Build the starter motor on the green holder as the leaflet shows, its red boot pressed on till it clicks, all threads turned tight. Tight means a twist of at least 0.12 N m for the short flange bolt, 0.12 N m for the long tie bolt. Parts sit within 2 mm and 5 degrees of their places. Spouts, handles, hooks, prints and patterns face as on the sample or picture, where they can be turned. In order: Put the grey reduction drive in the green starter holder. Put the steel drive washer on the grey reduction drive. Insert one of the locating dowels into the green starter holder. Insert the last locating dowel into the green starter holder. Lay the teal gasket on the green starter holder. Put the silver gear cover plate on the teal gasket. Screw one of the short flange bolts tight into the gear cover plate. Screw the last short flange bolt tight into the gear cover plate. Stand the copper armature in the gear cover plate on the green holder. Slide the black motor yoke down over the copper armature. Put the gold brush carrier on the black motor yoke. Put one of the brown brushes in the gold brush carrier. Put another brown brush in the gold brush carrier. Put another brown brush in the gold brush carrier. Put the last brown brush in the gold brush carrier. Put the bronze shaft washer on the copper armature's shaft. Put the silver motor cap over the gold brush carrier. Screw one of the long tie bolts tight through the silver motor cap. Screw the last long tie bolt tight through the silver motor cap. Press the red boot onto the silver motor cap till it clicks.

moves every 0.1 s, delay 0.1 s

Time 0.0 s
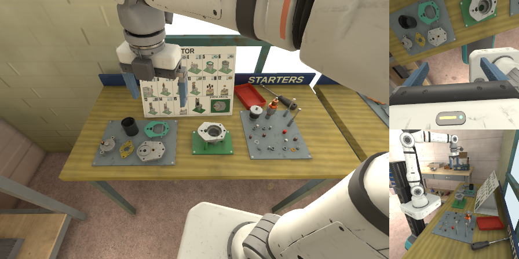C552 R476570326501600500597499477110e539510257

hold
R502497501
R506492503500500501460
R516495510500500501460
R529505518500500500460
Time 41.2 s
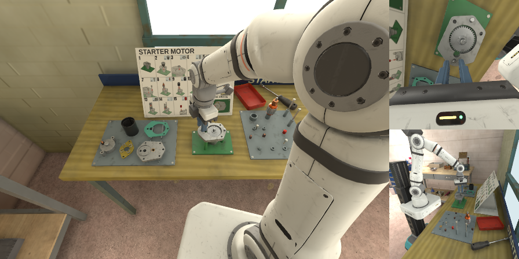C552 R504624349500600500545500411020e533513277

R470496505500508500500
R457504507500509500500
R449512508500508500500
R449517508500507500500
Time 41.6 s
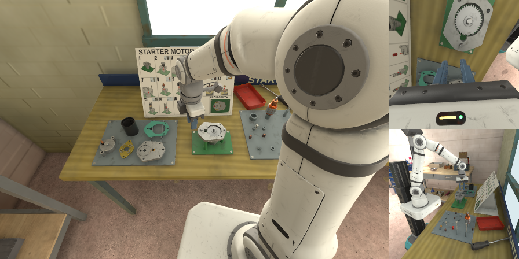C552 R490624351501600500534500406026e526515283

R450521508500507501500
R452524508500507501500
R458526507500507501500
R465527506500507500500
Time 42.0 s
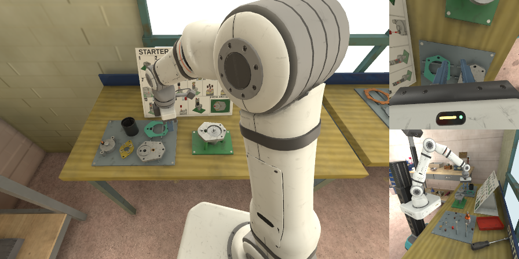C552 R469633354501600500524500403026e513523293

R476524504501507500500
R486520503501506501500
R494512501
R498506500500501500500
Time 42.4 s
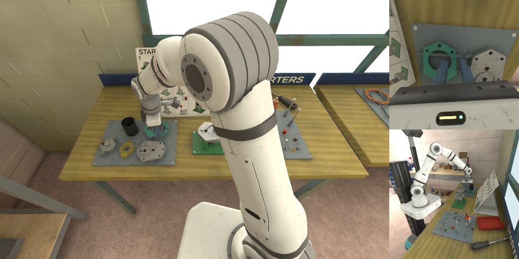C552 R460643356501600500515500401026e507527298

R500502500
hold
hold
hold
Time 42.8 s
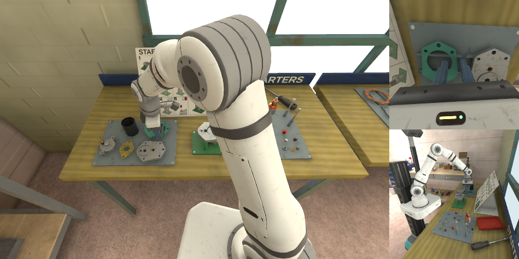C552 R460643356501600500514500401026e506528298

R500504500
R501508500
R501509500
R500506500
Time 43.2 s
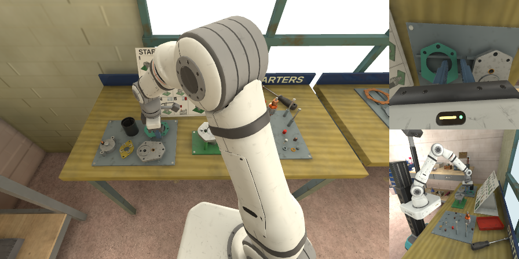C552 R460646356501600500514500401026e506529299

R500503500
hold
R500501500500500501483
hold
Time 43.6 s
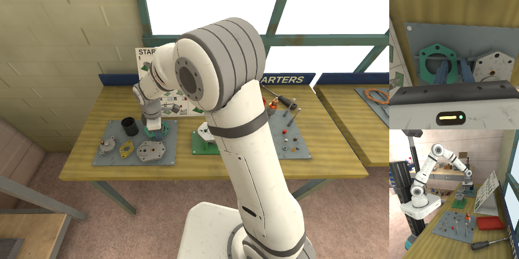C552 R460647356501600500514500401026e505529300

R500501500500500500500
hold
hold
hold
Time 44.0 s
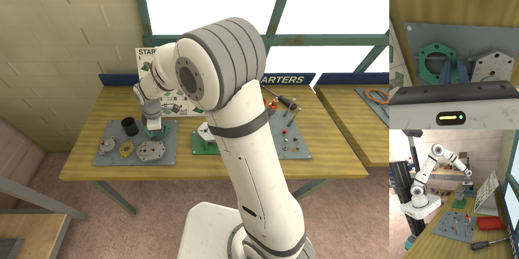C552 R460647356501600500514500401012e505529300

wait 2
R500498500
R501493499
R505483498
R511475497
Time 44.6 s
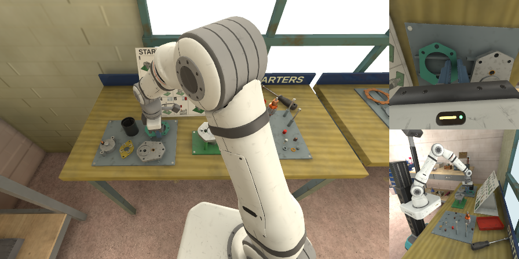C552 R461645356501600500514500401012e507527298

R524470493
R537469490
R545470487
R548473487500500500500
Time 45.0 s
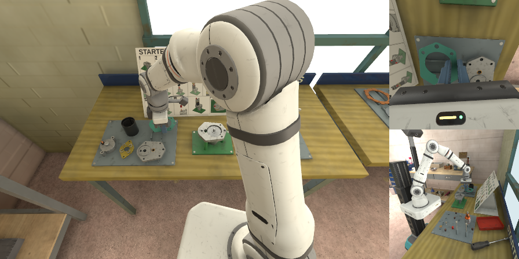C552 R472632353500600501514501401012e519519288

R550477486
R552481485
R553484485
R554487486500500500500
